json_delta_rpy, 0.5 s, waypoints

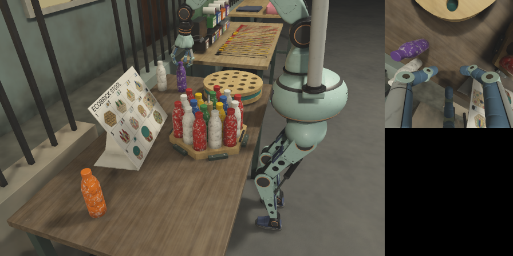R 535 20 228, 13 -4 -99, -11 99 -6, 50, tips 0 -33 147, 28 17 147, -29 17 147. Base. Camera -1 1325 724, 30 -79 -54, -94 -34 -4

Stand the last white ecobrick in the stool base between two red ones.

{"arm": {"position": {"x": 170.5, "y": -115.4, "z": -7.1}, "rotation": {"roll": -4.0, "pitch": -3.4, "yaw": 22.5}, "thumb": {"thumb_x": 0.0, "thumb_y": -0.1, "thumb_z": 0.0}, "index": {"index_x": 0.0, "index_y": 0.1, "index_z": -0.1}, "middle": {"middle_x": -0.2, "middle_y": 0.3, "middle_z": -0.1}}, "base": {"forward": -0.1, "left": 0.0, "turn_left": 0.0}}
